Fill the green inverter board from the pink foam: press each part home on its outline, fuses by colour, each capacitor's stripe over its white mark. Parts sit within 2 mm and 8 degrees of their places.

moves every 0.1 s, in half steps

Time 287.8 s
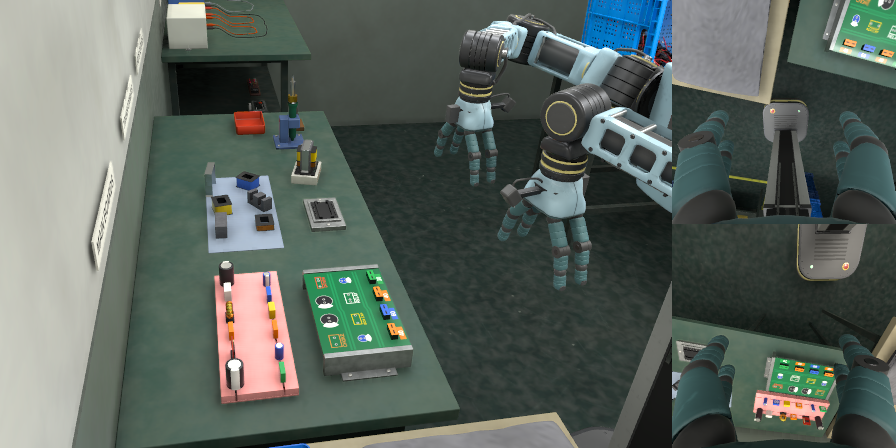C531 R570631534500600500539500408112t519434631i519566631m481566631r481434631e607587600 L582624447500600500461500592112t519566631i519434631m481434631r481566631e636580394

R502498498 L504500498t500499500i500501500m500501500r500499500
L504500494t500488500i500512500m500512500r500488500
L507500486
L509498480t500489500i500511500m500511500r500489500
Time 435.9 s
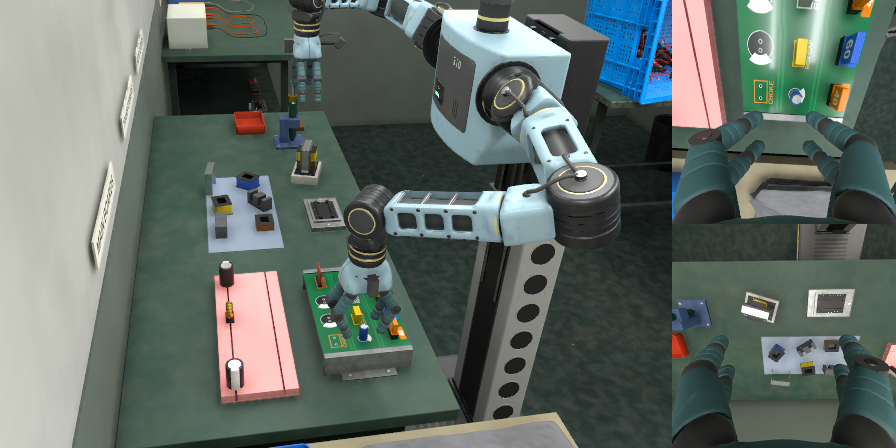C531 R489630629500600500519500402112t519434631i519566631m481566631r481434631e539587685 L516673462500600501597500526044t519530631i519471631m481470631r481530631e588598437

L354496441499484502500e393578520
L354504441499482502500
L355510440496484502500
L365514444496484502500
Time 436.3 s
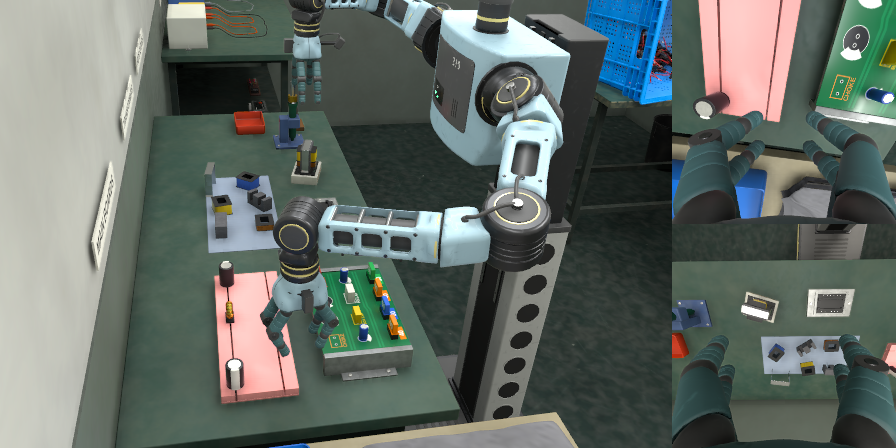C531 R489630629500600500519500402112t519434631i519566631m481566631r481434631e539587685 L490674451501600501593499536044t519530631i519470631m481470631r481530631e569611442

L375518450496486502500
L397520458498488503500
L418520466496490502500
L445518477
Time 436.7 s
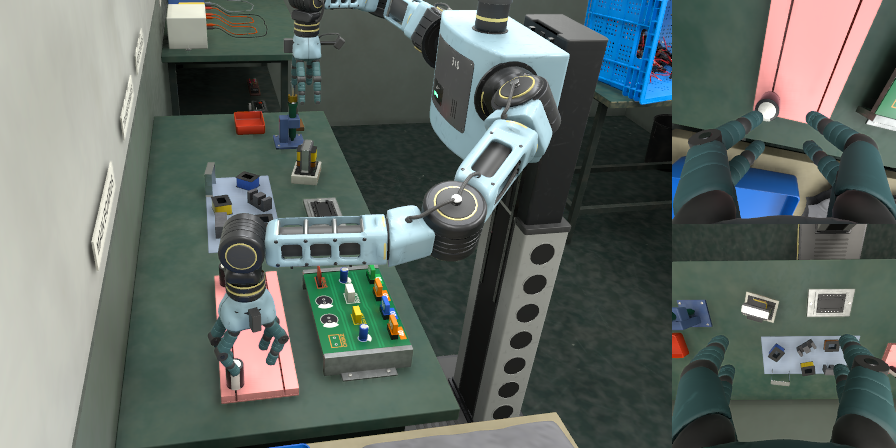C531 R489630629500600500519500402112t519434631i519566631m481566631r481434631e539587685 L472677444501600502591499542044t519530631i519470631m481470631r481530631e549615452

L466514485496496502500
L486510492
L496504495
hold
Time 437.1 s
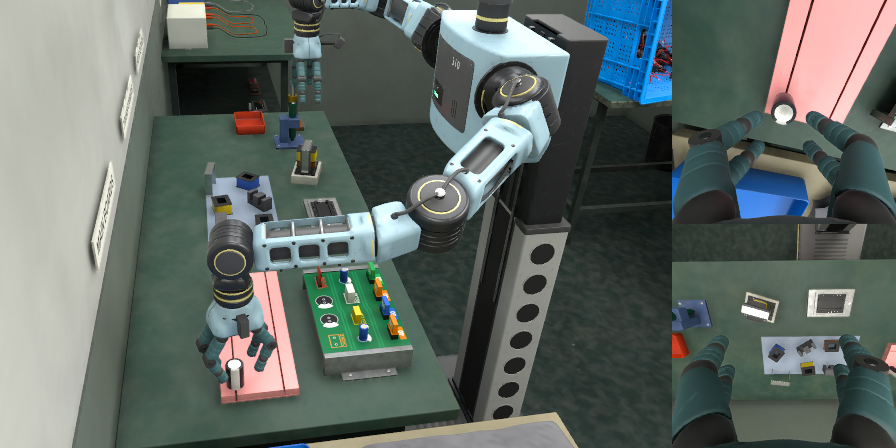C531 R489630629500600500519500402112t519434631i519566631m481566631r481434631e539587686 L469679443500600500590499543044t519530631i519470631m481470631r481530631e544614456

hold
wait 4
L502504501
L502510501
L504520501
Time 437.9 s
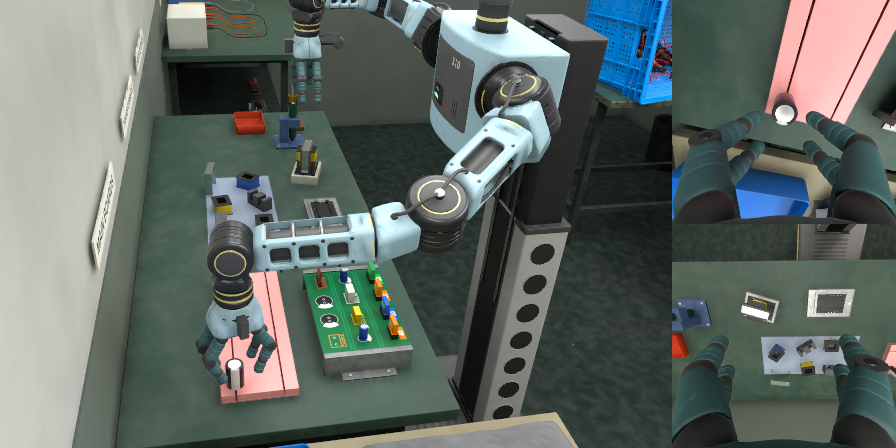C531 R489630629500600500519500402112t519434631i519566631m481566631r481434631e539587685 L469680443500600500590500543044t519530631i519470631m481470631r481530631e543615456

L504528501
L503532500
L503530500
L502526501
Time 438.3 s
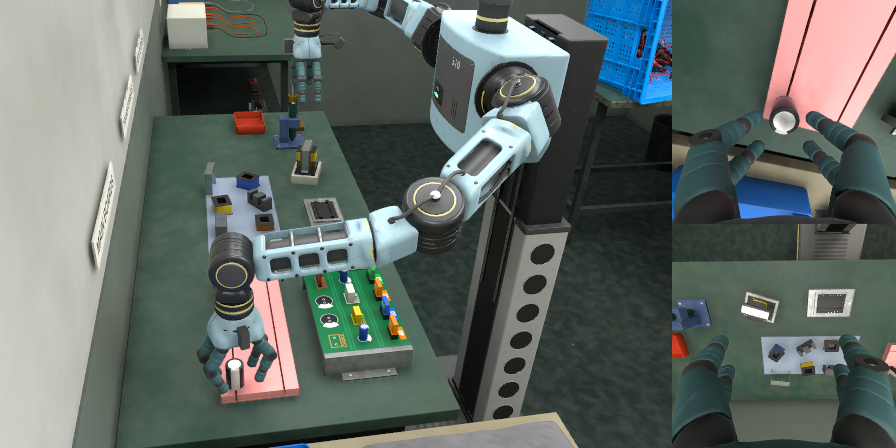C531 R489630629500600500519500402112t519434631i519566631m481566631r481434631e539587685 L469685442500600500590500543044t519530631i519470631m481470631r481530631e543616458

L502520501
hold
hold
hold
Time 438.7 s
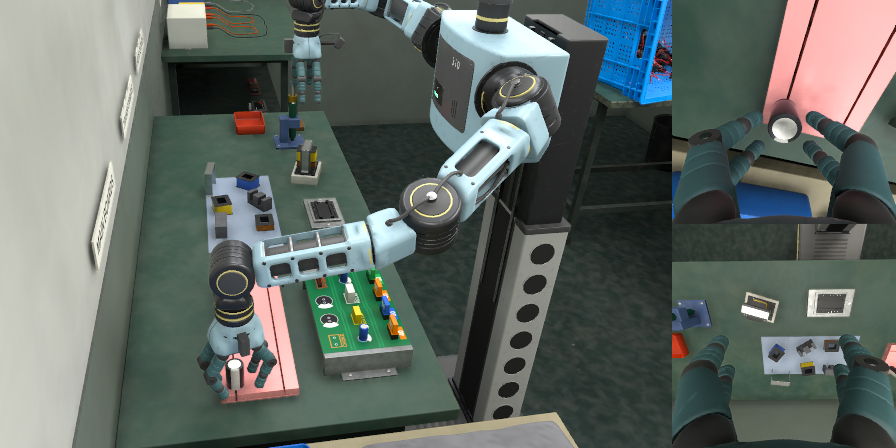C531 R489630629500600500519500402112t519434631i519566631m481566631r481434631e539587685 L469688443500600500590500543044t519530631i519470631m481470631r481530631e542617459

hold
L503502500t500495500i500505500m500505500r500495500
L503506500
Lt500495500r500495500
L502504501t500495500i500505500m500505500r500495500
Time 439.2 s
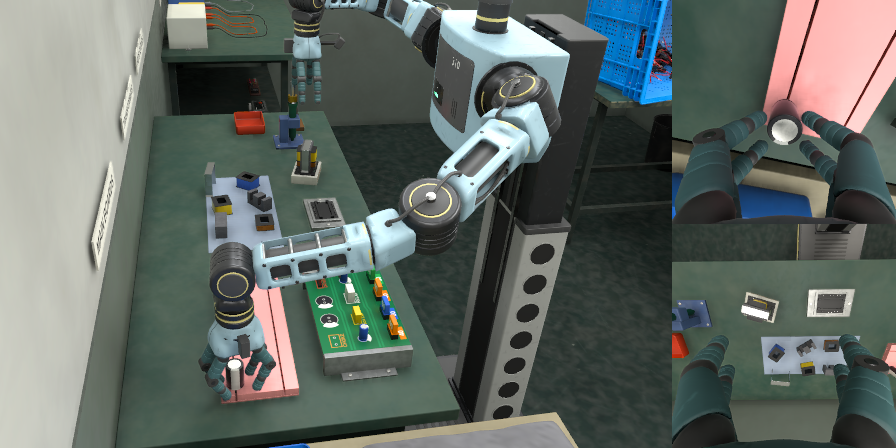C531 R489630629501600500519500402112t519434631i519566631m481566631r481434631e539587685 L469689442500600500590500543034t519525631i519475631m481474631r481525631e542617459

Lt500495500i500504500m500505500r500495500
Lt500495500i500504500r500495500
Lt500495500i500504500m500505500r500495500
Lt501500500i500504500m500505500r500495500
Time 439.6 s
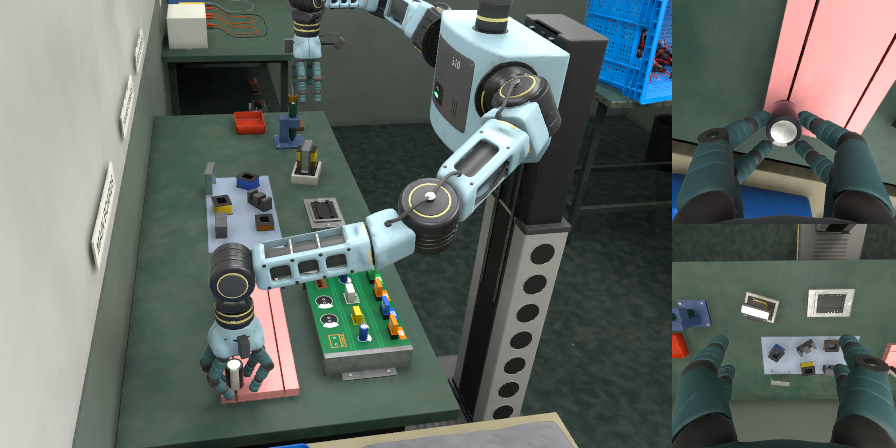C531 R489630629500600500519500402112t519434631i519566631m481566631r481434631e539587685 L469689443500600500590500543027t519521631i519478631m481480631r481520631e542618460

Lt500501500i500499500r500495500
Li500499500m500504500r500495500
Lm500504500r500495500
Lm500504500r500495500
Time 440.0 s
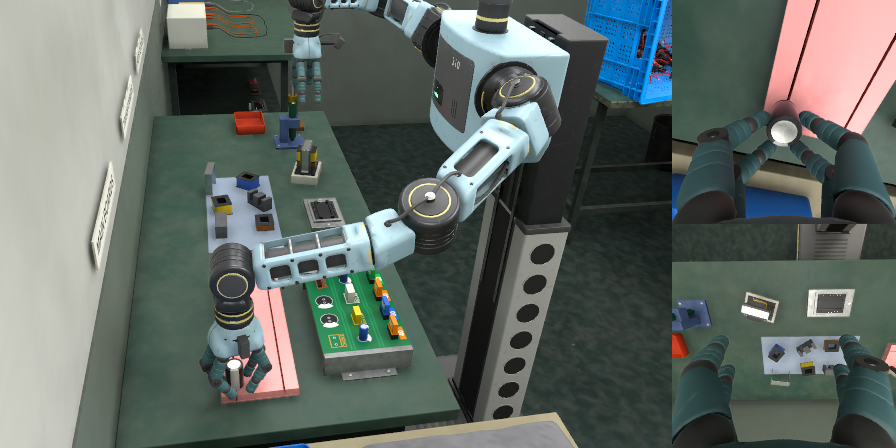C531 R489630629501600500519500402112t519434631i519566631m481566631r481434631e539587685 L469689443500600500590500543029t519522631i519477631m481484631r481514631e542618460

Lm500504500r500495500
Lm500504500r500495500
Lm500504500r500495500
Lm500504500r500495500
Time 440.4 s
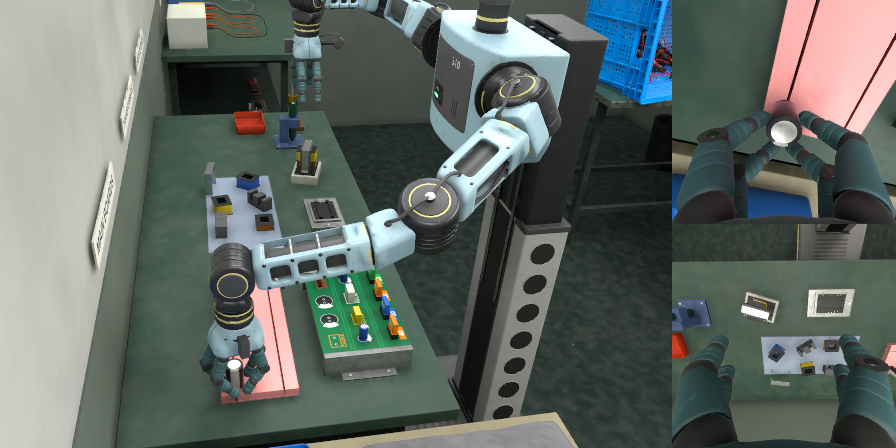C531 R489630629501600500519500402112t519434631i519566631m481566631r481434631e539587685 L469689443500600500590500543029t519522631i519477631m481489631r481509631e542618460

Lm500504500r500495500
Lm500504500
L504496501m500504500
L504492501t500492498i500512497m500510496r500490495
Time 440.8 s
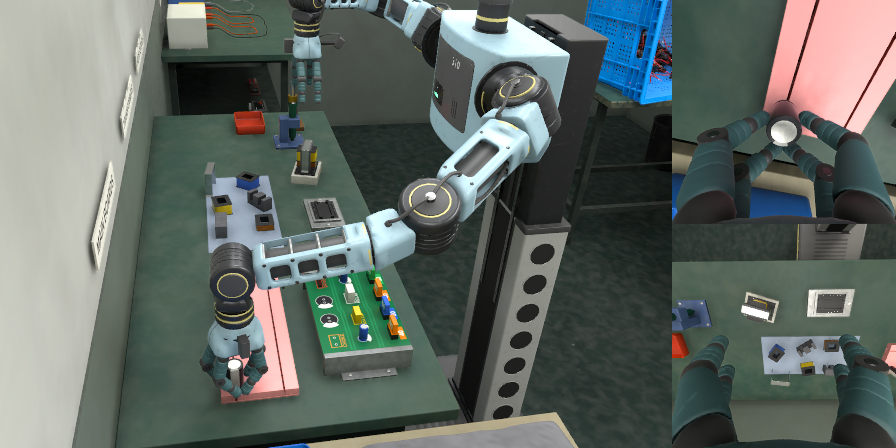C531 R489630629501600500519500402112t519434631i519566631m481566631r481434631e539587685 L469689443500600500590500543029t519522631i519477631m481492631r481506631e542618459

L503482500t500484494i500523491m500520489r500479488
L503474500t500478491i500531486m500528482r500471481
L503470500m500527482
L504474501t500481492i500530485
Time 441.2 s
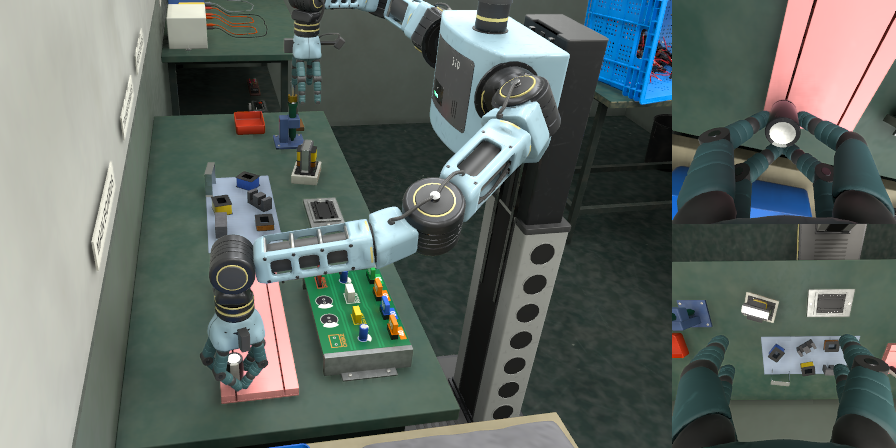C531 R489630629501600500519500402112t519434631i519566631m481566631r481434631e539587685 L469685442500600500590500543023t519519630i519480631m481494630r481504630e543616458

L502482501
hold
hold
hold
L510492510
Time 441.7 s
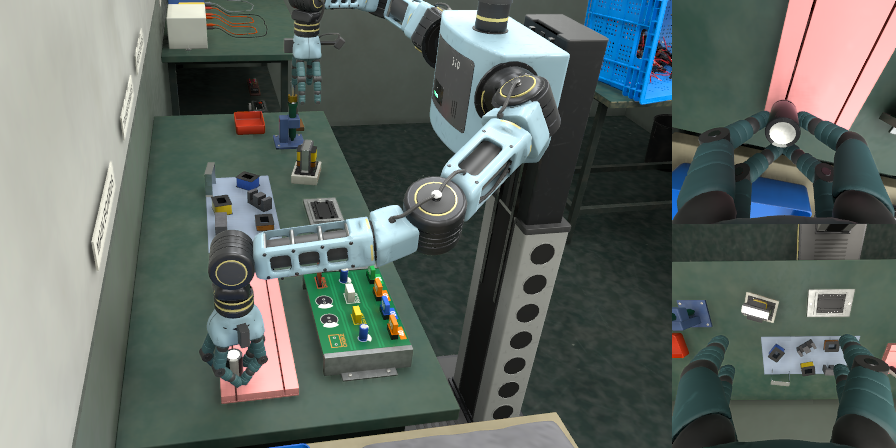C531 R489630629501600500519500402112t519434631i519566631m481566631r481434631e539587685 L469684442500600500590500543023t519519630i519480631m481494630r481504630e543616457

L519488524
L539484549
L558484576
L576484602499502502500
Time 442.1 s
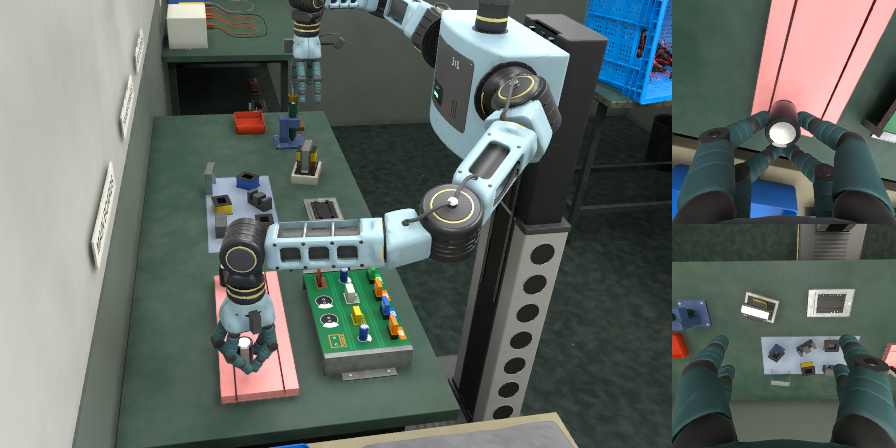C531 R489630629501600500519500402112t519434631i519566631m481566631r481434631e539587685 L474681450500600499590501543023t519519630i519480631m481494630r481504630e550616452

L589486621
L596490632
L598494633
L592498624
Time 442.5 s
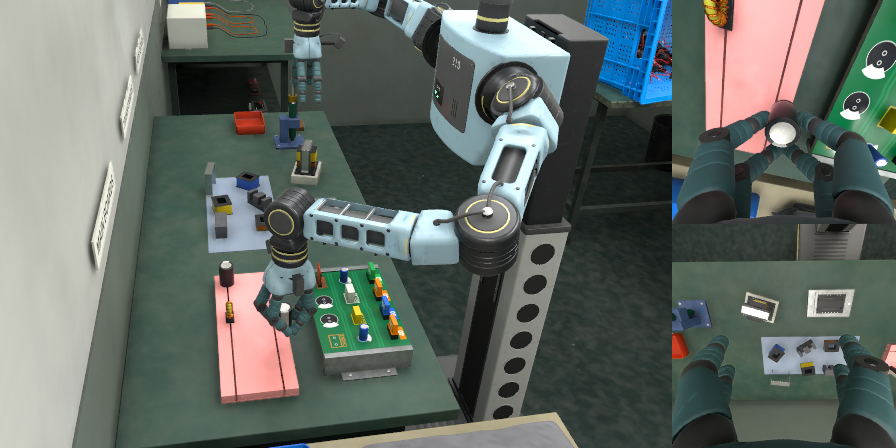C531 R489630629501600500519500402112t519434631i519566631m481566631r481434631e539587685 L489679472498600498590503542023t519519630i519480631m481494630r481504630e562617446

L585500613
L571504595503502500500
L557506577
L539510554
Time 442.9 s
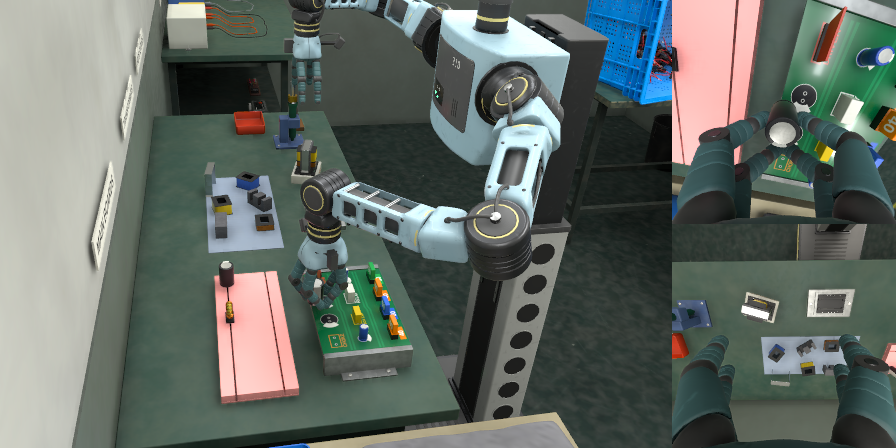C531 R489630629501600500519500402112t519434631i519566631m481566631r481434631e539587685 L502680489498600498591503542023t519519630i519480631m481494630r481504630e565618445

L526510535
L514506518
L507502508
hold
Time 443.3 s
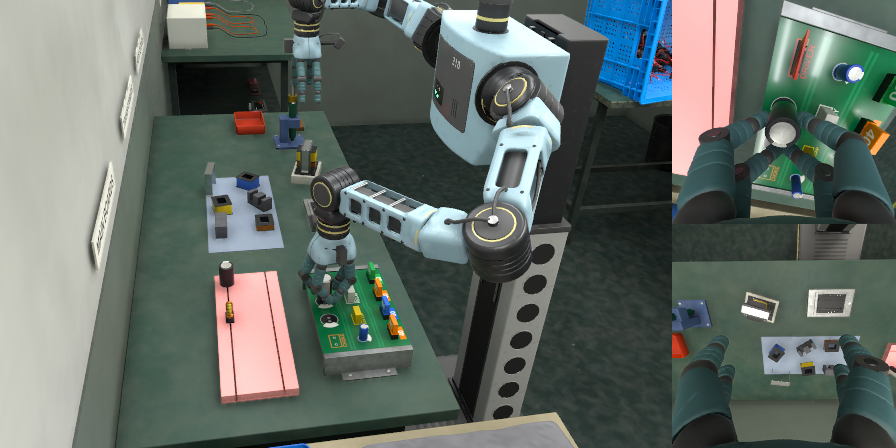C531 R489630629501600500519500402112t519434631i519566631m481566631r481434631e539587685 L505681494498600499591502542023t519519630i519480631m481494630r481504630e565619446

hold
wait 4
L501500498498500499500
L501502498
L501504498
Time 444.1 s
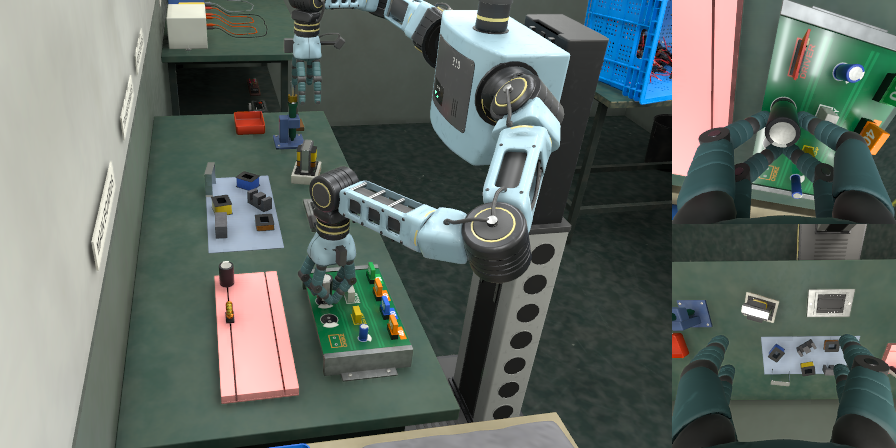C531 R489630629501600500519500402112t519434631i519566631m481566631r481434631e539587685 L505681494499600499591501542023t519519630i519480631m481494630r481504630e565620446

L501506498
L503508500
L503508500
L503510500
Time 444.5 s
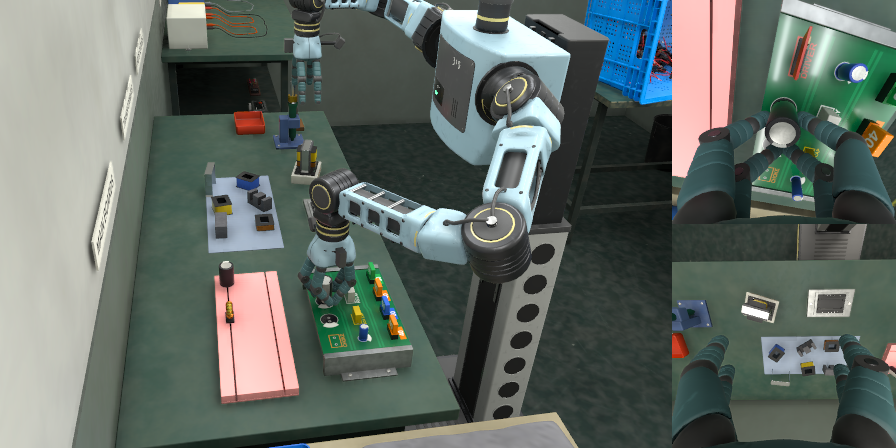C531 R489630629500600500519500402112t519434631i519566631m481566631r481434631e539587685 L505682494499600499591502542023t519519630i519480631m481494630r481504630e565620446

L501512498
L501512498
L502512497
hold
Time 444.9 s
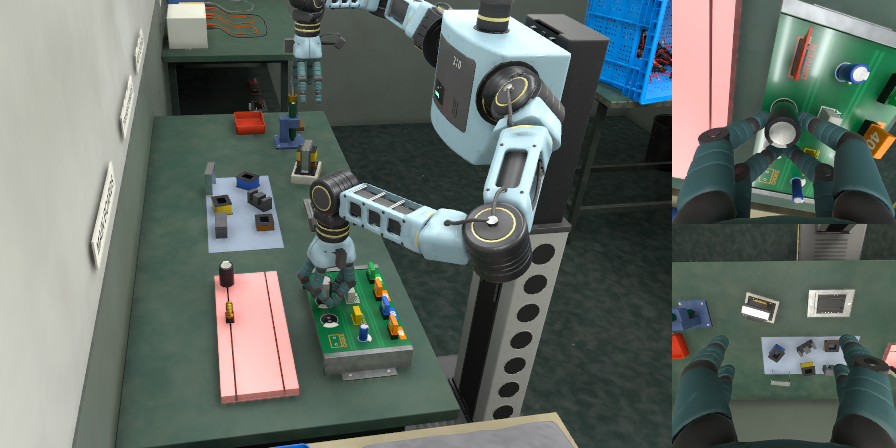C531 R489630629500600500519500402112t519434631i519566631m481566631r481434631e539587685 L505683494498600499591502542023t518519630i519480630m481494630r481504630e565620446

hold
L503514500t500482494
L504516498
L504518498
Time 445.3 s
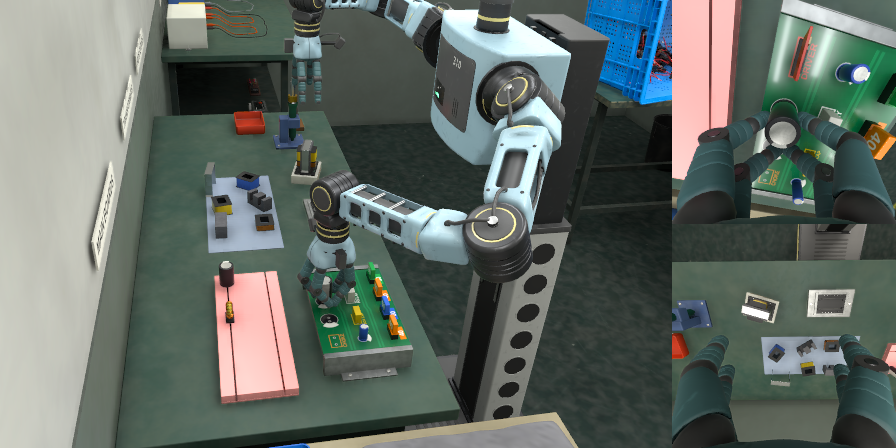C531 R489630629500600500519500402112t519434631i519566631m481566631r481434631e539587685 L505683494498600499591502542023t518519630i519480630m481494630r481504630e565620446

L504518498t500481493i500529487
hold
L502518497
hold
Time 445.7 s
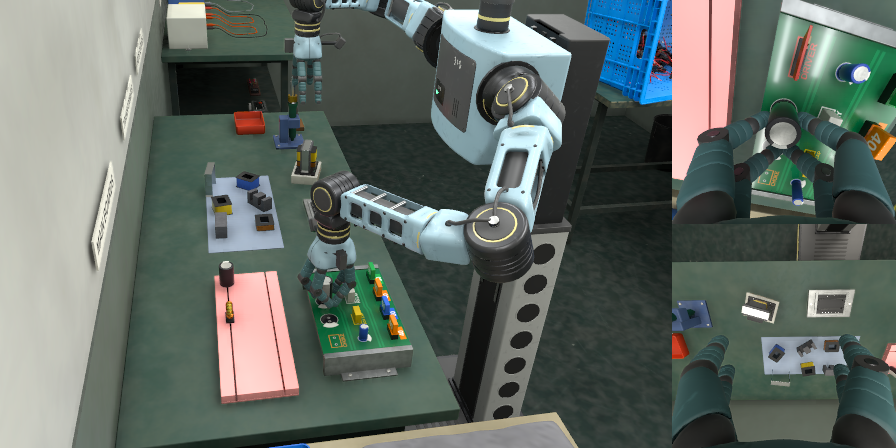C531 R489630629500600500519500402112t519434631i519566631m481566631r481434631e539587685 L505683494498600500591502542023t518519630i519480630m481494630r481504630e566620446

hold
L501516498
L501512498
L501506498
L501500498
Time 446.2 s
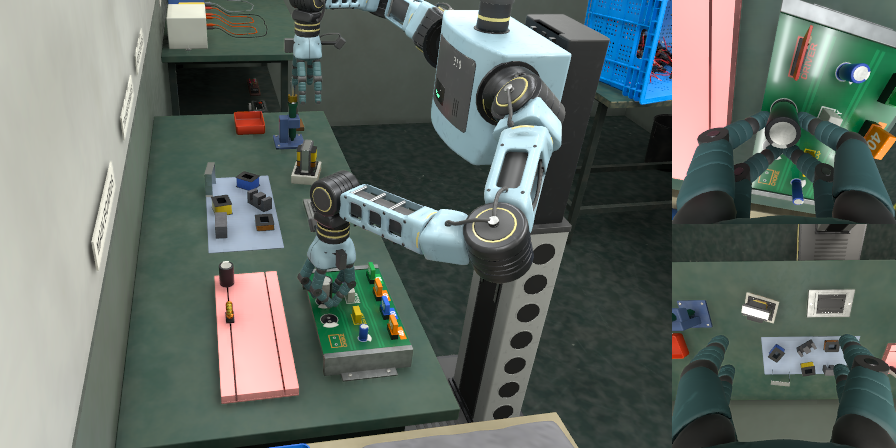C531 R489631629500600500519500402112t519434631i519566631m481566631r481434631e539587685 L505683494498600500591502542023t518519630i519480630m481494630r481504630e565620446

L503496500497500498500
L503490500
L503488500
L502490501
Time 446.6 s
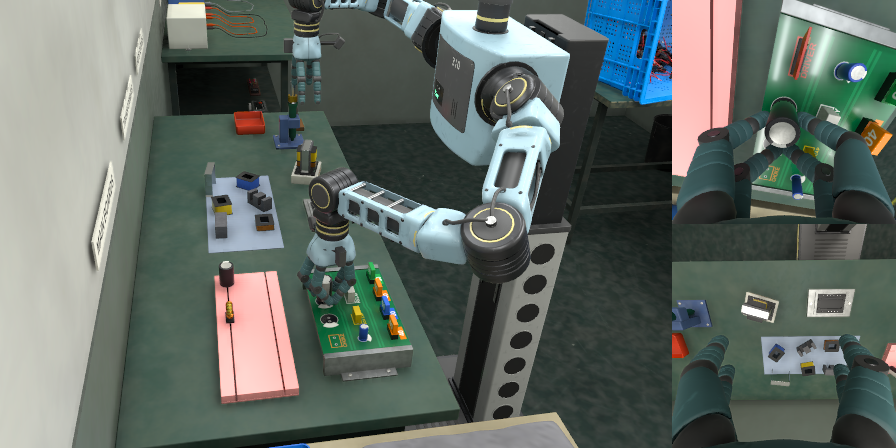C531 R489630629501600500519500402112t519434631i519566631m481566631r481434631e539587685 L505682494499600498591501542023t518519630i519479630m481494630r481504630e565620446

hold
hold
L501498498i500531486
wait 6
L503502500
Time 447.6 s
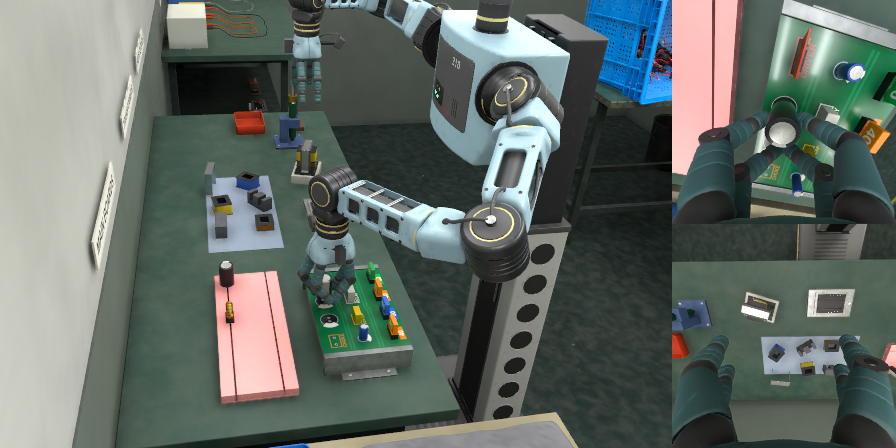C531 R489630629501600500519500402112t519434631i519566631m481566631r481434631e539587685 L505681494499600498591501542023t518519630i519480631m481494630r481504630e565620446

L504504501503500500500
L504506501
L503506500
L501508498
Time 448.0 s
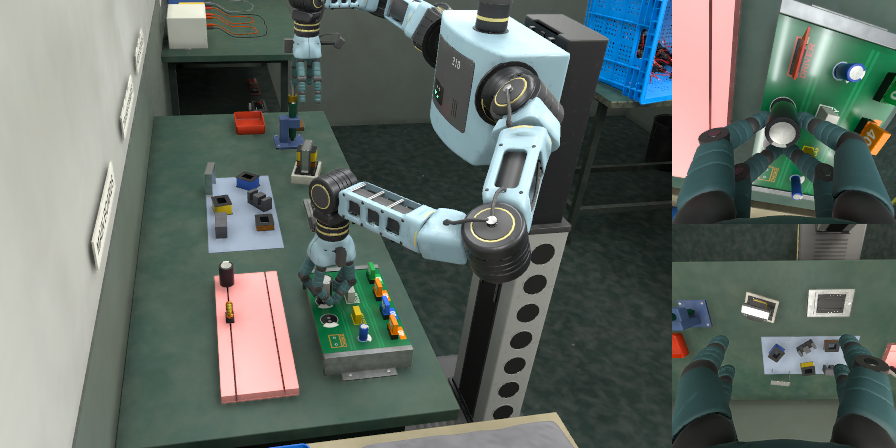C531 R489630629501600500519500402112t519434631i519566631m481566631r481434631e539587685 L505682494500600499591501542023t518519630i519480631m481494630r481504630e565620446

L503510500
L503510500
L504512498
L504512498
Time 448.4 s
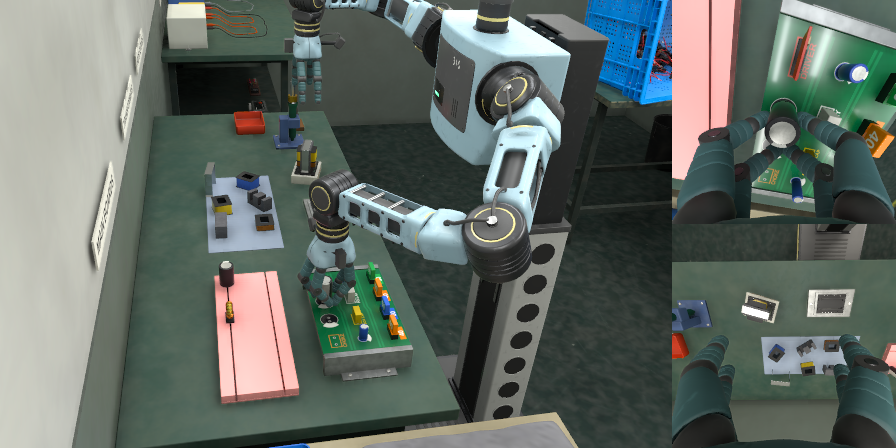C531 R489630629500600500519500402112t519434631i519566631m481566631r481434631e539587685 L505683494499600500591501542023t518519630i519480631m481494630r481504630e565620446

L504512498
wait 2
L504514498
L504516498
L504518498
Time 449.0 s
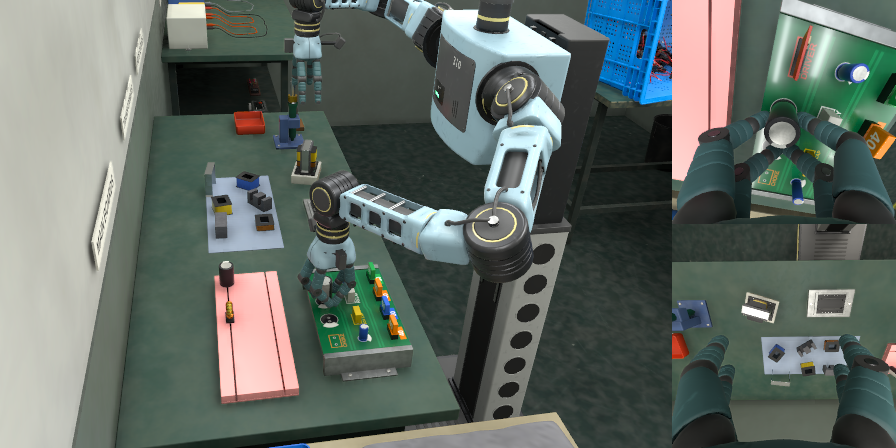C531 R489630629500600500519500402112t519434631i519566631m481566631r481434631e539587685 L505683494499600500591501542023t518518630i519480631m481494630r481504630e566620446

L504520498
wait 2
L504520498
L504524498
L504526498
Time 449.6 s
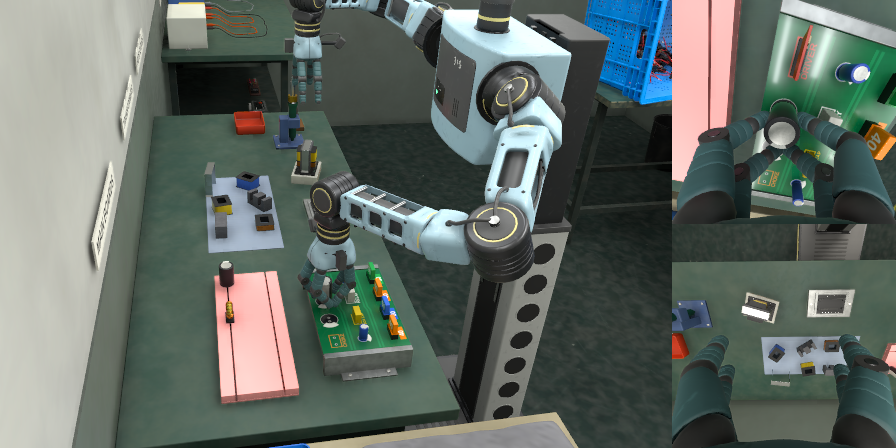C531 R489630629500600500519500402112t519434631i519566631m481566631r481434631e539587685 L505683494498600500591501542023t518518630i519479631m481494630r481504630e566620446

L504526498
L504522498
hold
L504520498
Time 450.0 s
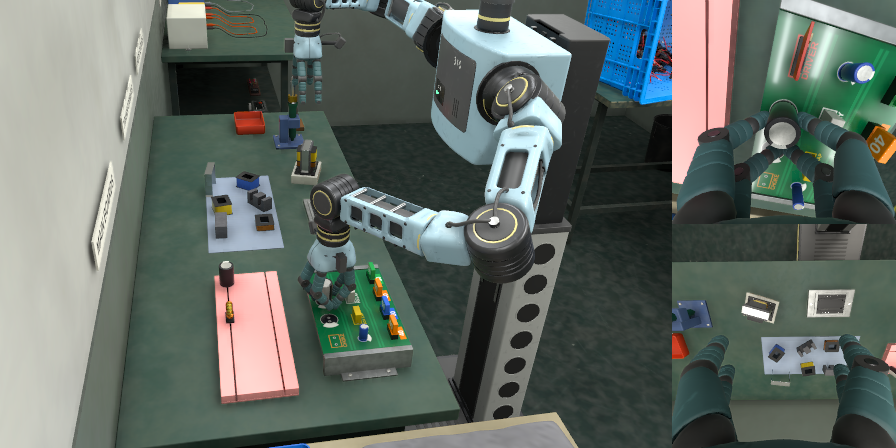C531 R489630629500600500519500402112t519434631i519566631m481566631r481434631e539587685 L505684494498600500591502542023t518518630i519480630m481494630r481504630e566620446

hold
L503512500
L503504500
L503504500
L503504500
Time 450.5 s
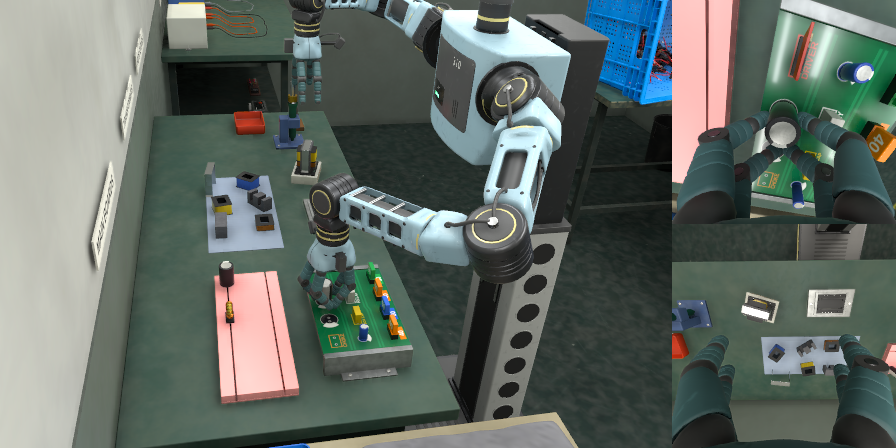C531 R489631629501600500519500402112t519434631i519566631m481566631r481434631e539587685 L505684494499600500591501542023t518519630i519480630m481494630r481504630e566620446

hold
hold
L503500500
L503496500
hold
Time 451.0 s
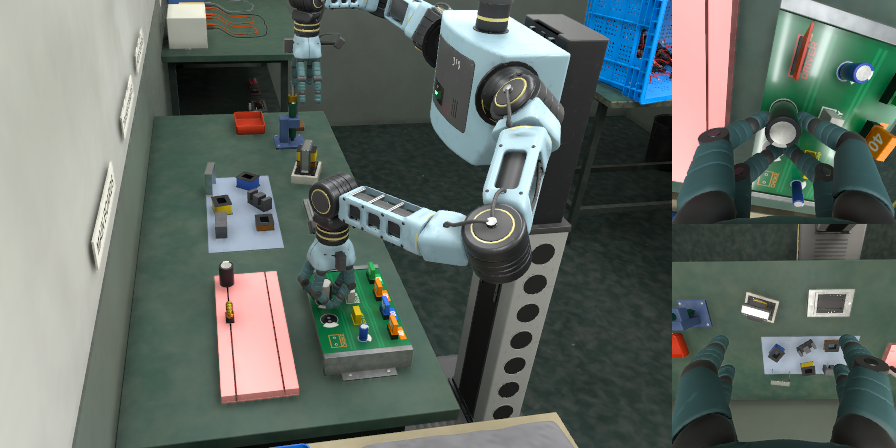C531 R489630629501600500519500402112t519434631i519566631m481566631r481434631e539587685 L505684494499600500591501542023t518519630i519480631m481494630r481504630e565620446

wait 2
Lt500485494i500523490m500521488r500479487
Lt500495499i500508498m500507497r500493497
Lt500501500i500499500m500499500r500501500
Lt500503500i500497500m500497500r500503500
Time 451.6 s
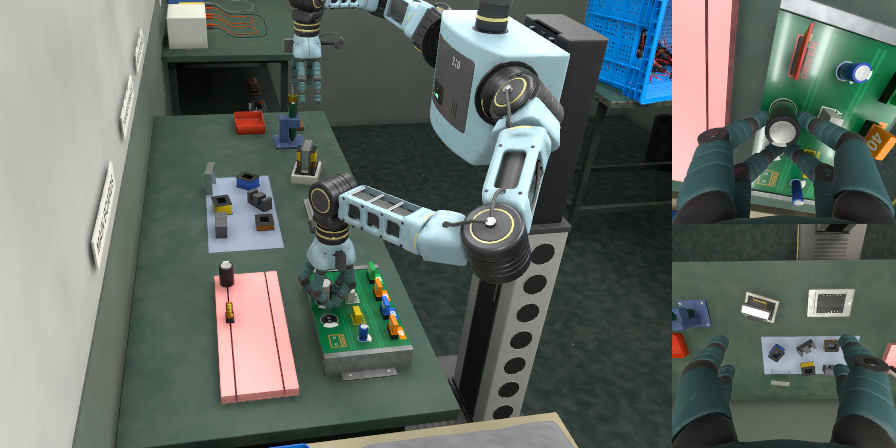C531 R489630629500600500519500402112t519434631i519566631m481566631r481434631e539587685 L506684494500600499591501542027t518520631i519478631m481492631r481505631e565620446

Lt500505500i500496500m500495500r500505500
Lt500512500i500490500m500482500r500520500
Lt500508500r500520500
Lt500502500i500496500
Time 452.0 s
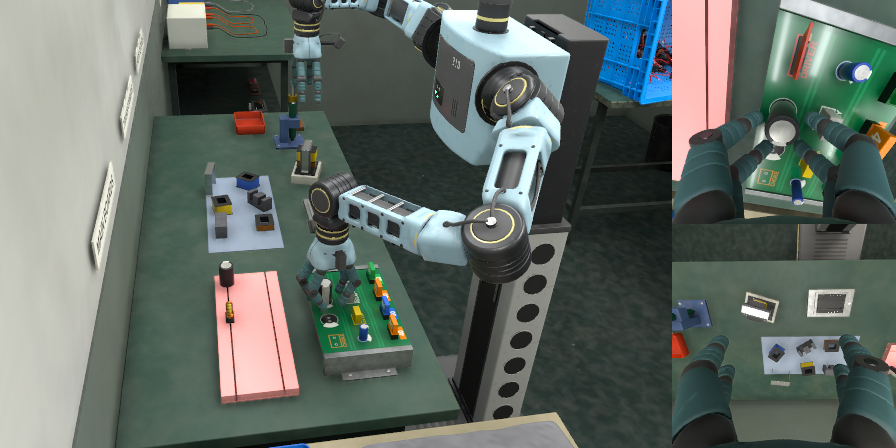C531 R489630629501600500519500402112t519434631i519566631m481566631r481434631e539587685 L506684494500600499591501542044t518530630i519469631m481477631r481522631e565620446

Li500502500
Li500504500m500497500
hold
hold
L503486500
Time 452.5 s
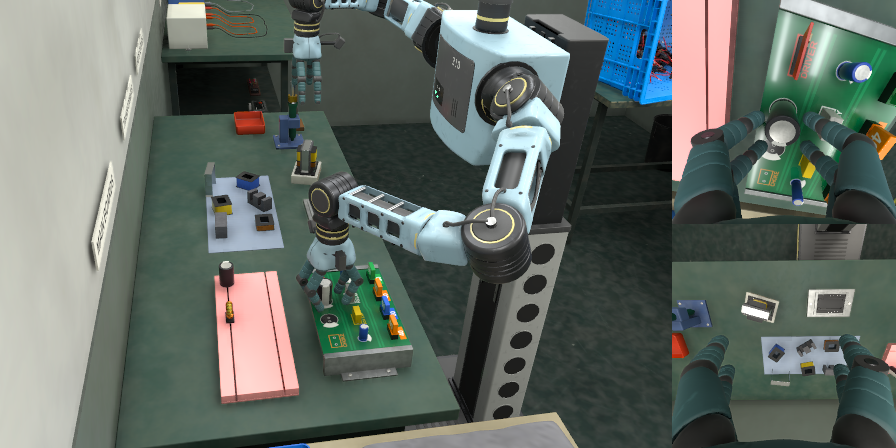C531 R489630629501600500519500402112t519434631i519566631m481566631r481434631e539587685 L506684494500600499591501542039t518527631i519472631m481473631r481527631e565620446

L502470501500498500500
L494450505500484500500t500500501
L484440511500468500500
L469444522500440500500
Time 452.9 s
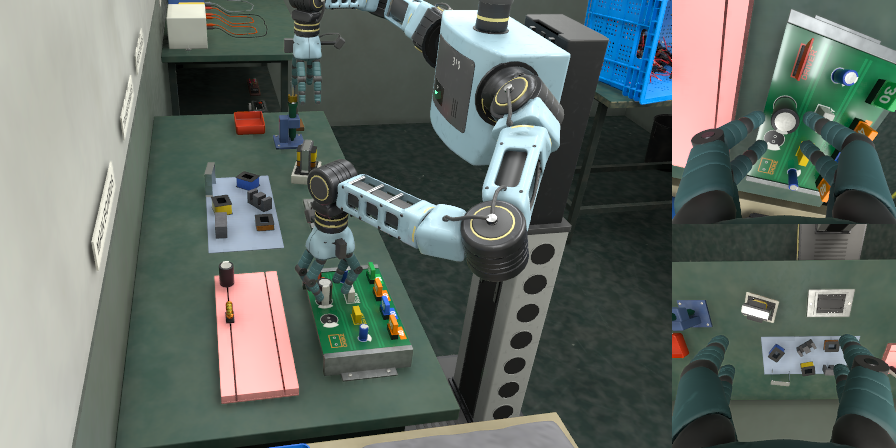C531 R489630629500600500519500402112t519434631i519566631m481566631r481434631e539587685 L504676494500600499587501549039t518527631i519473631m481473631r481527631e564619446

L456458529500416500500
L444474538500398500500e444532545
L439486542500392500500
L437496545500390500500
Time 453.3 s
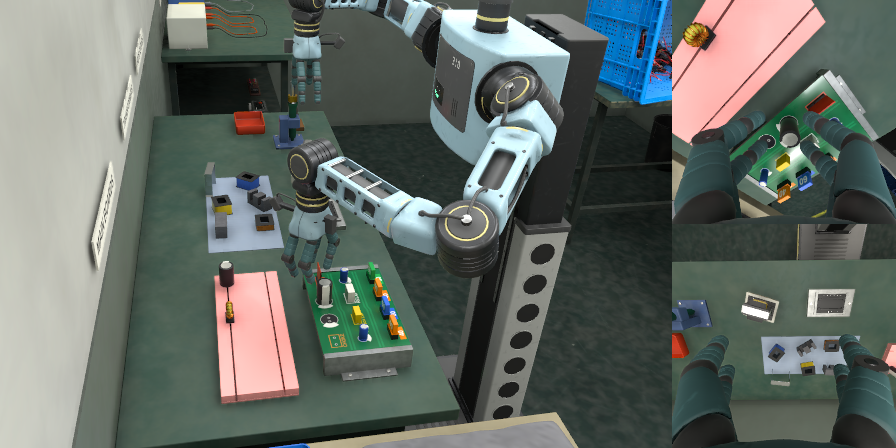C531 R489630629500600500519500402112t519434631i519566631m481566631r481434631e539587685 L495671500501600499547500588039t518527631i519473631m481473631r481527631e554623453

L434500545500390500500
L431504546500390503500
L429508545500388503500
L425512544499388502500
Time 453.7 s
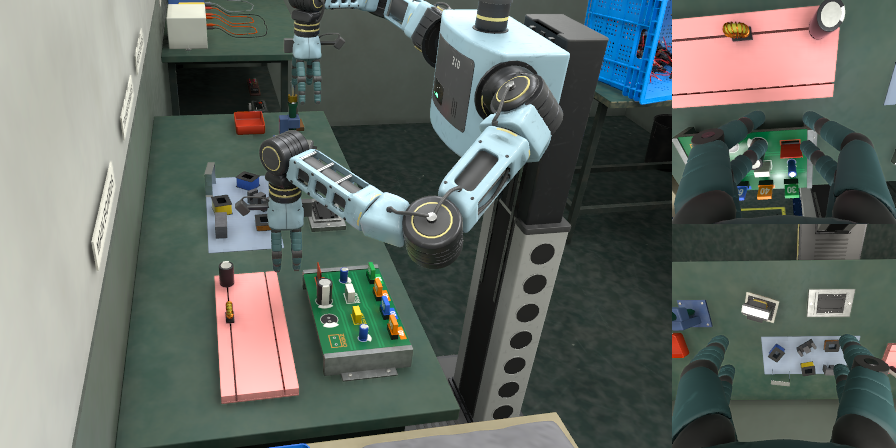C531 R489630629500600500519500402112t519434631i519566631m481566631r481434631e539587685 L483671509501600500481500598039t518527631i519473631m481473631r481527631e544627464

L422514544499390502500
L419516542499390502500e448508586
L418518539498392503500e450502587
L422518534498398503500e454492585
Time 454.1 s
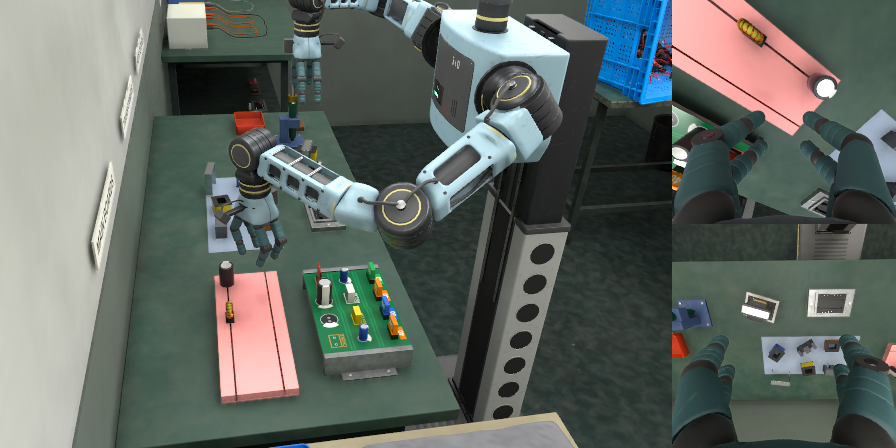C531 R489631629500600500519500402112t519434631i519566631m481566631r481434631e539587685 L468674516502600501424501565039t518527631i519473631m481473631r481527631e534628479

L428518529498408503500e459482579
L440518523499422504500e466480569
L452518517499438504500
L468516509499458504500
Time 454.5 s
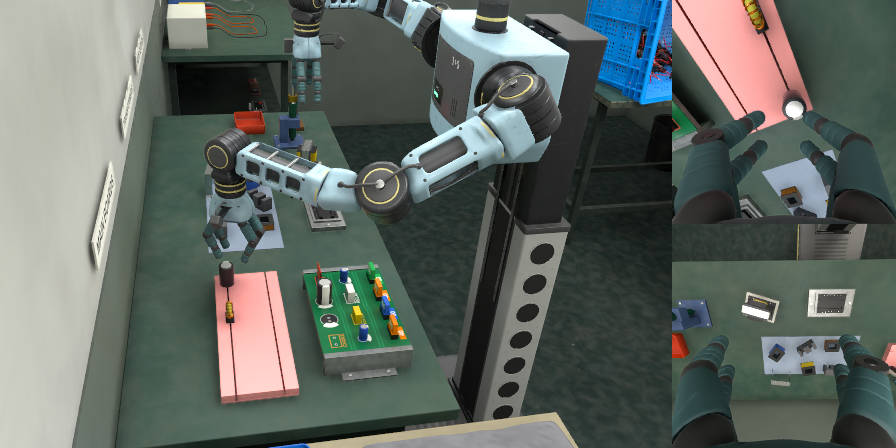C531 R489631629500600500519500402112t519434631i519566631m481566631r481434631e539587685 L457677521501600501402501519039t518527631i519473631m481473631r481527631e527625492

L480512503498474503500
L492508501499488502500
hold
hold
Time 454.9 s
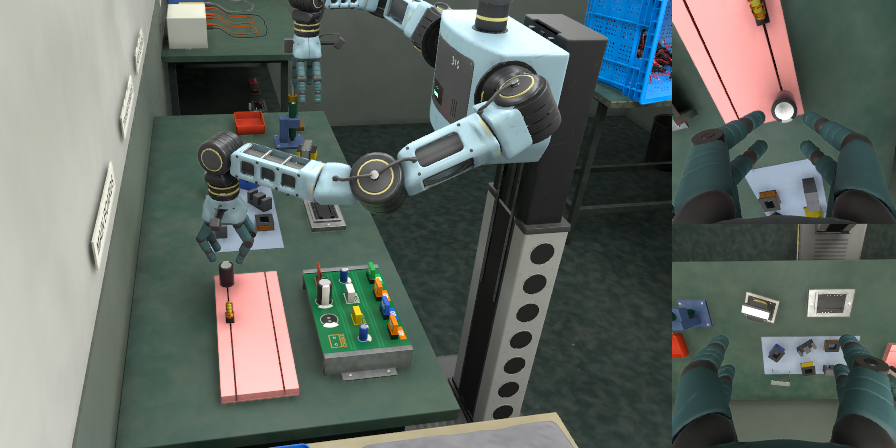C531 R489631629501600500519500402112t519434631i519566631m481566631r481434631e539587685 L454679522501600500400501508039t518527631i519473631m481473631r481527631e526624496

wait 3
L502498497
hold
L502498497
hold
hold
Lt500503500i500497500m500497500r500503500
hold
Lm500497500
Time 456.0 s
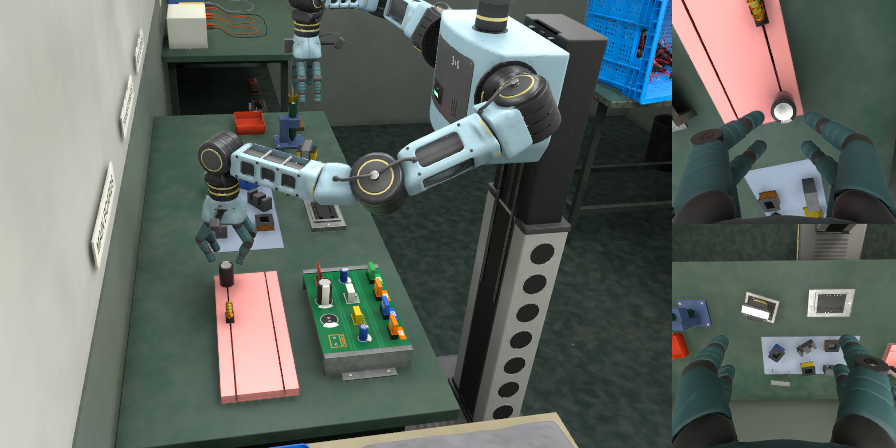C531 R489631629501600500519500402112t519434631i519566631m481566631r481434631e539587685 L454679522500600500400500508042t518529631i519471631m481472631r481528631e526624496

Li500499500
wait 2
L504504498502498501500
L504510498
L504520495
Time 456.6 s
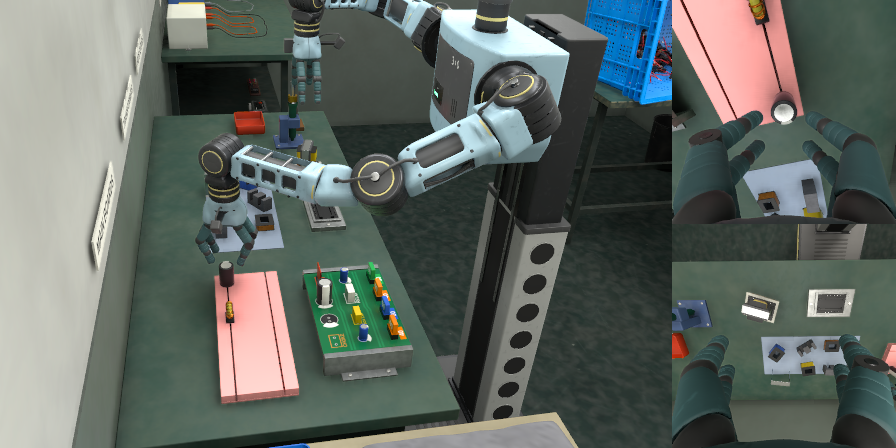C531 R489631629501600500519500402112t519434631i519566631m481566631r481434631e539587685 L454681522500600501400500507044t518530631i519470631m481470631r481529631e526624495

L504526495
L502530497
L504530498
L503524500499500502500
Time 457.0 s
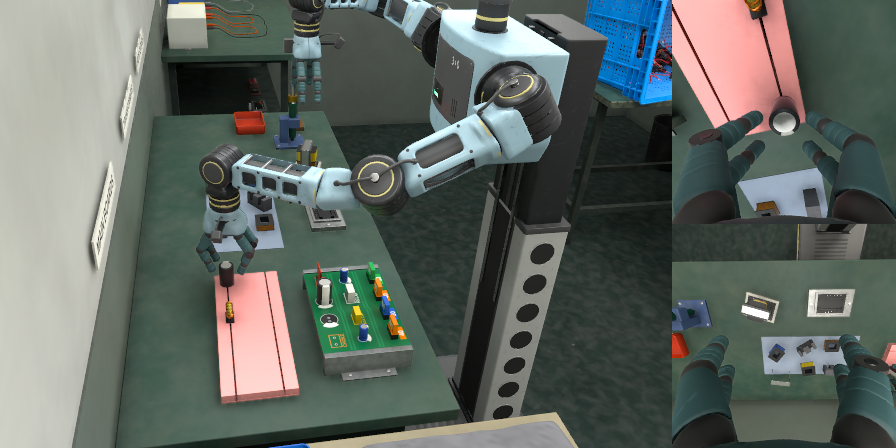C531 R489631629501600500519500402112t519434631i519566631m481566631r481434631e539587685 L454686521500600501400500507044t518530631i519470631m481470631r481529631e527625496

L504518498
L502510497
hold
hold
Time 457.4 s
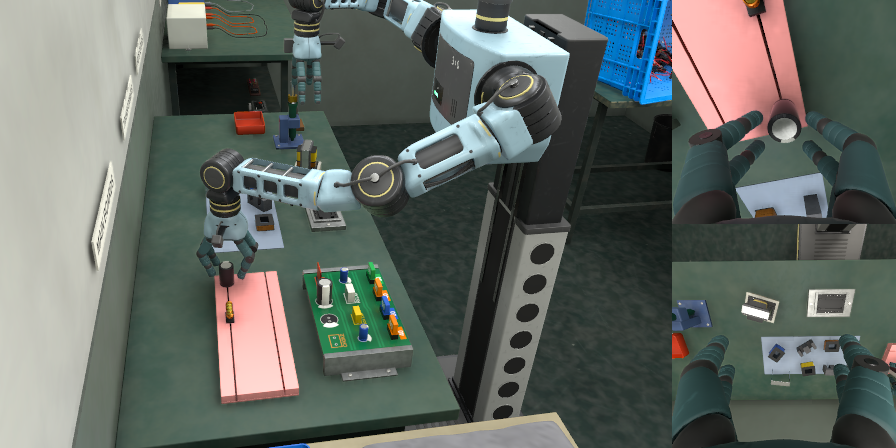C531 R489631629501600500519500402112t519434631i519566631m481566631r481434631e539587685 L454688521500600500400500507044t518530631i519470631m481470631r481529631e527625497

L503498500
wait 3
L503502500t500494500i500505500m500505500r500495500
L503506500
L503506500t500494500i500505500
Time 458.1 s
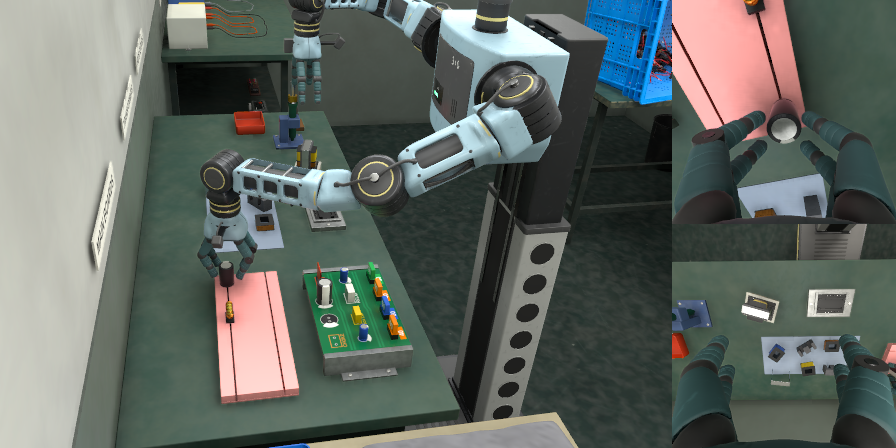C531 R489631629501600500519500402112t519434631i519566631m481566631r481434631e539587685 L454689521500600500400500507035t518525631i519474631m481474631r481526631e527625497

L503504500t500494500i500505500m500505500r500495500
L503502500t500494500i500505500m500505500r500495500
Lt500494500i500505500m500505500
Lt500499499i500505500m500505500r500496500
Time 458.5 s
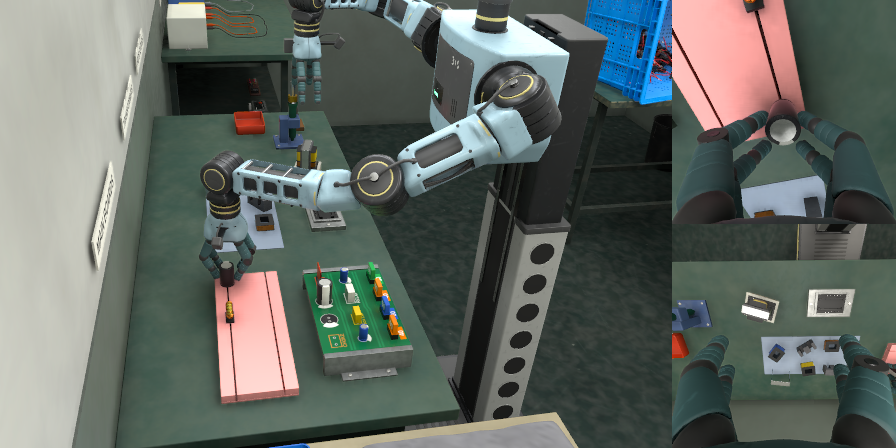C531 R489631629501600500519500402112t519434631i519566631m481566631r481434631e539587685 L454689522500600500400500507027t518520632i519477631m481479631r481521631e527625498

Li500500499m500505500r500496500
Li500500499m500505500r500496500
Lm500505500r500496500
Lt501500500m500505500r500496500
